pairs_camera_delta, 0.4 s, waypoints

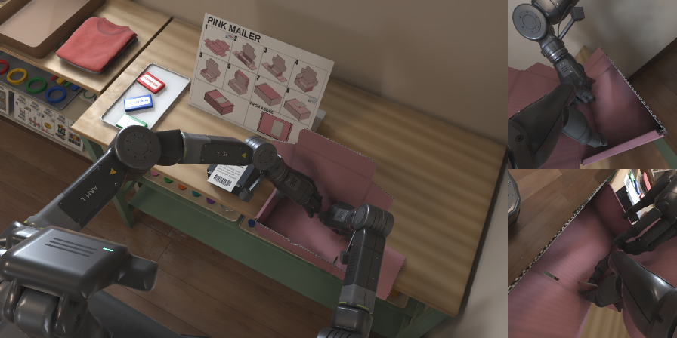R 237 173 1267, 29 42 86, -79 -40 46, 26, tips 13 26 125, 20 39 114, 8 95 126, -9 34 99, -27 73 109. L 111 96 1245, 8 41 91, -88 -41 26, 83, tips 15 2 125, 21 -96 125, 4 -96 125, -12 -97 121, -27 -95 107. Base. Camera 1924, 1 -54 -84

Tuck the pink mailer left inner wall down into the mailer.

R: position x=+2 y=+6 z=+4 rotation rx=-1.2 ry=+0.5 rz=-0.5 grip=-15 thumb thumb_x=-2 thumb_y=+18 thumb_z=-5 index index_x=+1 index_y=-6 index_z=-4 middle middle_x=+2 middle_y=-4 middle_z=+1 ring ring_x=+1 ring_y=-4 ring_z=-3 little little_x=+0 little_y=+0 little_z=+0 | L: position x=+3 y=+28 z=+57 rotation rx=+0.1 ry=+0.1 rz=-0.1 grip=+1 thumb thumb_x=+0 thumb_y=+0 thumb_z=+0 index index_x=+0 index_y=+0 index_z=+0 little little_x=+0 little_y=-2 little_z=+0 | base forward=+0 left=+0 turn_left=+0.0
